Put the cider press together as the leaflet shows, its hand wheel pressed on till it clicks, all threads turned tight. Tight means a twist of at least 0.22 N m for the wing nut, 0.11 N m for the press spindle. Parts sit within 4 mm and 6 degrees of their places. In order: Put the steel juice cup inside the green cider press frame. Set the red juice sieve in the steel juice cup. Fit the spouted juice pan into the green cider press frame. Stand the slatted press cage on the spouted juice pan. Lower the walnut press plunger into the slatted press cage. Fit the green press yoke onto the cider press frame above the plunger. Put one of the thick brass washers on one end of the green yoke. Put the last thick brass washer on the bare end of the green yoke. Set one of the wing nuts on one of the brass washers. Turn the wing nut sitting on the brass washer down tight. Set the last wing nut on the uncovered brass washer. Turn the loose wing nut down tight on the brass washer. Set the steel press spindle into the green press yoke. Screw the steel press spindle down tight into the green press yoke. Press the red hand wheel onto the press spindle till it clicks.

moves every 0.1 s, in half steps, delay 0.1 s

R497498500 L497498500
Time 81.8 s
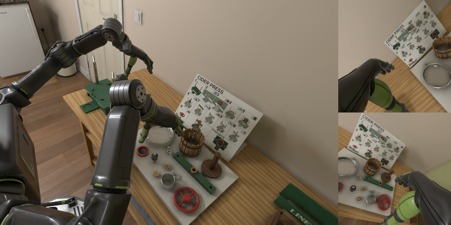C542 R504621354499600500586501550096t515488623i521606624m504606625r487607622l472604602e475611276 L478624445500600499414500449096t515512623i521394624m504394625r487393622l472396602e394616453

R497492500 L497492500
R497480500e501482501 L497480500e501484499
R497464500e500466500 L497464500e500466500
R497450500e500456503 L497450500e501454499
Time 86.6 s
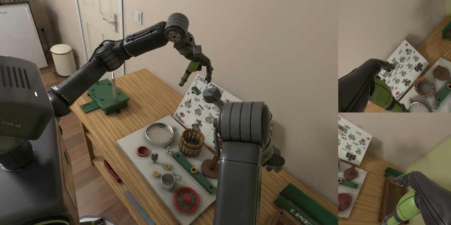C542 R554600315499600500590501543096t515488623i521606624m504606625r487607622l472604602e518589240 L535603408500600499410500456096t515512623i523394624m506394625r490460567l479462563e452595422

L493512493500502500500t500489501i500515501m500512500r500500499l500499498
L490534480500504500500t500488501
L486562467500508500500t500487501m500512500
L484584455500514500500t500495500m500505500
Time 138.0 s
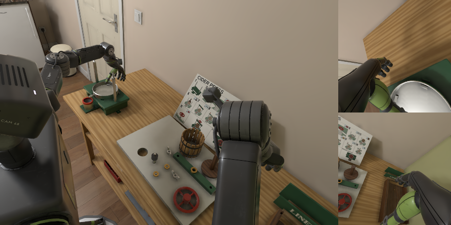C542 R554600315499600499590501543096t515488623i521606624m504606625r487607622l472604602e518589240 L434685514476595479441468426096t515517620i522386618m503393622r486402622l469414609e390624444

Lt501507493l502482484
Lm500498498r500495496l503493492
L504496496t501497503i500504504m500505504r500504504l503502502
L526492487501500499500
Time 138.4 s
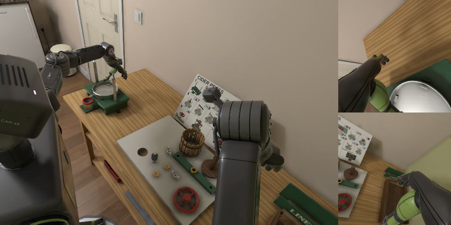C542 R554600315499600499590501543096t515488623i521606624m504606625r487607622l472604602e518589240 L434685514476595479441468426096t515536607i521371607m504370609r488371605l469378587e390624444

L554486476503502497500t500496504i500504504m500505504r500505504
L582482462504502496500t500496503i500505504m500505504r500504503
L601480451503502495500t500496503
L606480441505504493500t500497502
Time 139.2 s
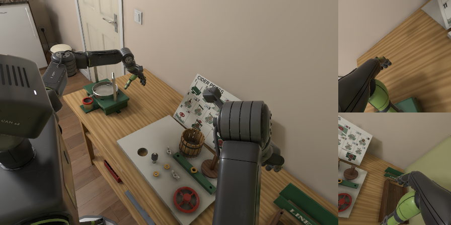C542 R554600315499600499590501543096t515488623i521606624m504606625r487607622l472604602e518589240 L470680495481597485436477427096t515524616i521383616m504381616r488378612l471382591e397621445

L584484414503502495500t500504498i500497499m500498500
L583484413503502495500m500498499
L582484411503502495500
L580484410503502495500
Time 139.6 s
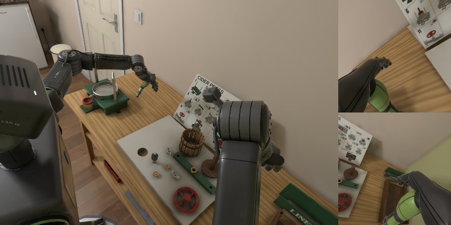C542 R554600315499600499590501543096t515488623i521606624m504606625r487607622l472604602e518589240 L489677477486598489434482427096t515526615i521380615m504379616r488378612l471382591e403619445

L580484410504502496500e560482495
L580484410504502496500
L580482410503504495500
L580484410505504493500
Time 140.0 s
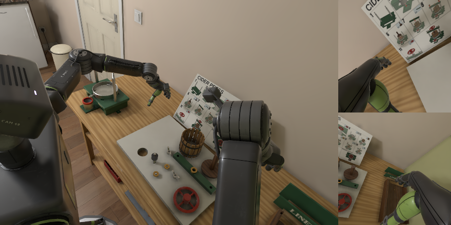C542 R554600315499600499590501543096t515488623i521606624m504606625r487607622l472604602e518589240 L507674457489599492432487428096t515527614i521380615m504378616r488378612l471382591e416616444

L582484411506504492500e578486479
L582486411506504492500e581486474
L582490411506504492500e580494469
L580498410505504493500e584500463
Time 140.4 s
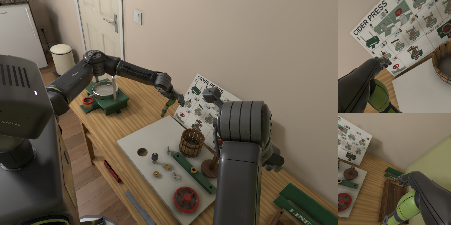C542 R554600315499600499590501543096t515488623i521606624m504606625r487607622l472604602e518589240 L523672441493600496430492429096t515527614i521380615m504378616r488378612l471382591e432614440

L580506413505502493500e586504456
L579516414505502493500e585504448
L576522417503502495500
L561520433502502496500
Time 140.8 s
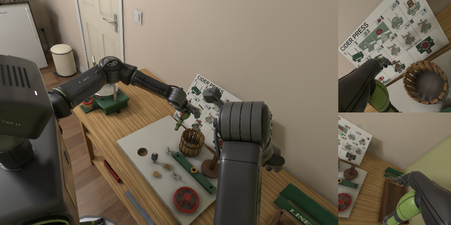C542 R554600315499600499590501543096t515488623i521606624m504606625r487607622l472604602e518589239 L543675420498600500428499431096t515527614i521380615m504378616r488378612l471382591e450614430

L541516453
L518508476
L503502492
hold
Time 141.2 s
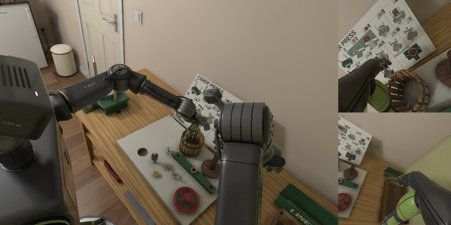C542 R554600315499600500590501543096t515488623i521606624m504606625r487607622l472604602e518589239 L551678411499600500428500431096t515527614i521380615m504378616r488378612l471382591e461617422

hold
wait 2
L497498503
L496498504
hold
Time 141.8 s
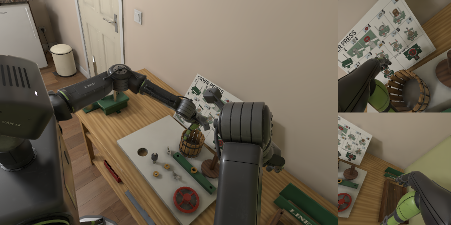C542 R554600315499600500590501543096t515488623i521606624m504606625r487607622l472604602e518589239 L551678411500600500428500431096t515527614i521380615m504378616r488378612l471382591e461617422

hold
hold
L498510494
L498522489
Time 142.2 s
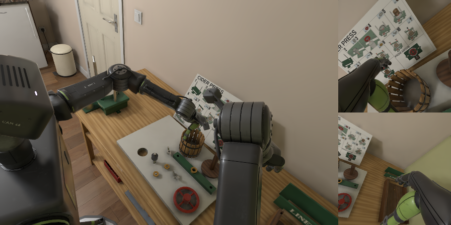C542 R554600315499600500590501543096t515488623i521606624m504606625r487607622l472604602e518589239 L550678411500600500428500431096t515527614i521380615m504378616r488378612l471382591e460617422

L498534489
L498540494
L497532500
L499518501
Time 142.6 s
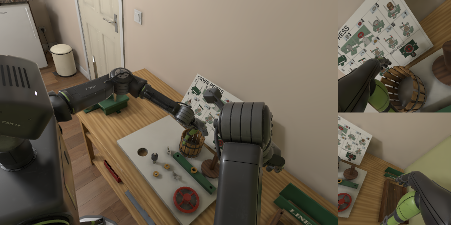C542 R554600315499600500590501543096t515488623i521606624m504606625r487607622l472604602e518589239 L550686409500600500427500431096t515527614i521380615m504378616r488378612l471382591e462621422

L499506501
hold
hold
Lt500495503i500505504m500505504r500505504l500505505
hold
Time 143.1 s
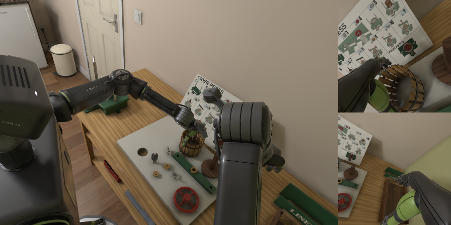C542 R554600315499600500590501543096t515488623i521606624m504606625r487607622l472604602e518589239 L551688409500600500427500431096t515527614i521380615m504378616r488378612l472382591e462622421

Li500506504m500505504r500505504l500505504
Li500507504m500506503r500506504l500505504
Lt500499501i501507504m500506503r500506504l500505503
Lt500498501i501502501m500506503r500507503l500505504
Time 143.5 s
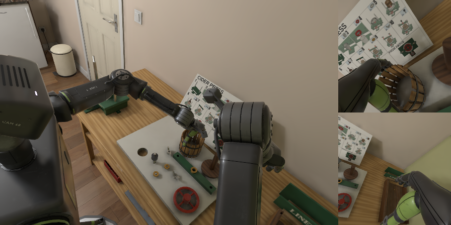C542 R554600315499600500590501543096t515488623i521606624m504606625r487607622l472604602e518589239 L551688409500600500428500431096t515522618i521387620m504386621r488386618l471389598e462622421

Lt500497502m500505503r500507503l500505503
Lt500496502m500504503r500506502l500505503
Lm500505502l501504503
Lt500494502i500504502m500502500l500501501
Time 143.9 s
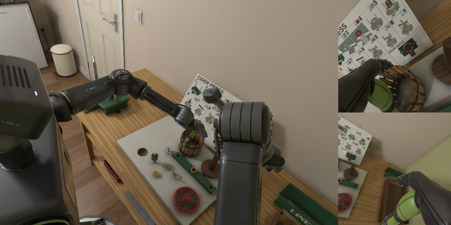C542 R554600315499600500590501543096t515488623i521606624m504606625r487607622l472604602e518589239 L551687409500600500428500431096t515520619i521388621m504391624r488393621l472396602e462622421

Lt500483504i499510503m500505500r500503501
Lt500472505i499516504m500509500r500505501
Lt500470504i499517504m500511501r500507502
Lt499473504m500513502
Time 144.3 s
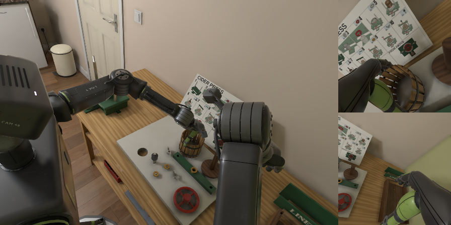C542 R554600315499600500590501543096t515488623i521606624m504606625r487607622l472604602e518589239 L550687409500600500427500431096t516514621i521390621m504390624r487393621l472396603e462622421

Lt498474504r501508502
Lt497474504
hold
L494484502e500486500
L488458508
L473432524t496473503m501513501
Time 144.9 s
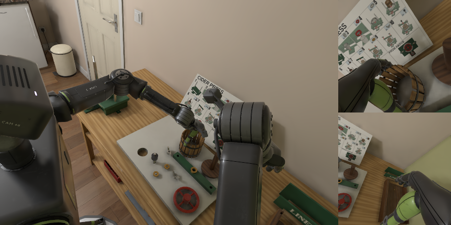C542 R554600315499600500590501543096t515488623i521606624m504606625r487607622l472604602e518589239 L550687410499600500428499431096t516515622i521390621m504390624r487393621l472396603e462621421

L449424548
L428434569t495474503m501514502r502507502
L416452580e413478556
L413464585t495476502i499519505m501516502r502509502e406482551
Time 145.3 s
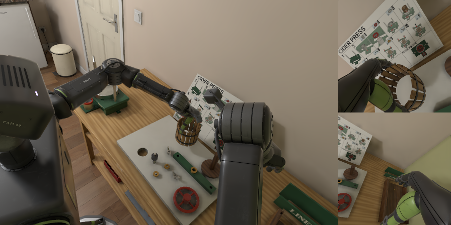C542 R554600315499600500590501543096t515488623i521606624m504606625r487607622l472604602e518589239 L541673419500600500428500431096t516513622i521389621m504389623r487392621l472396603e450614430

L413472585e405492544
L413478585e403500538
L414480587e406504530
L415480588t495477502e405506523
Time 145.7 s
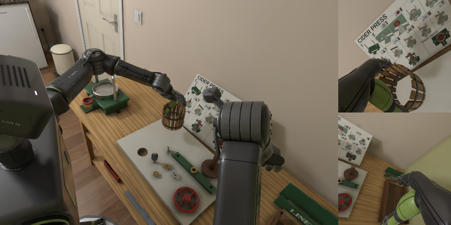C542 R554600315499600500590501543096t515488623i521606624m504606625r487607622l472604602e518589239 L522667438500600500428500431096t515513622i522389621m504388623r487391621l472396603e429612440

L415484588e413512516
L417484590e413514510
L417488590e419516505
L420488590e429516501
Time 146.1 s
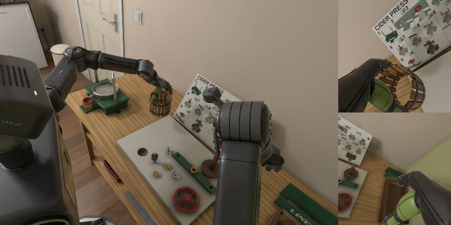C542 R554600315499600500590501543096t515488623i521606624m504606625r487607622l472604602e518589239 L507664455500600500428500431096t515513622i522389621m504388623r487391621l472396603e409614444

L417488590500500500500t495478502m501517502r503510502e434516497
L415488588e439516495
L413488585e445514492
L410486582
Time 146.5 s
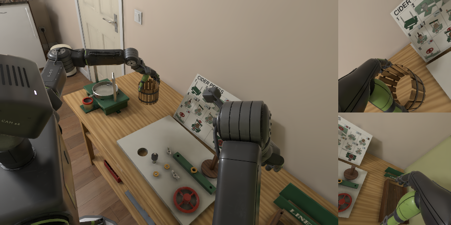C542 R554600315499600499590501543096t515488623i521606624m504606625r487607622l472604602e518589240 L487662478500600500428500431096t515513622i522389621m504388624r488391621l472396603e393618444

L407484579t494479502i498520505
L402486573
L397486565
L391490546
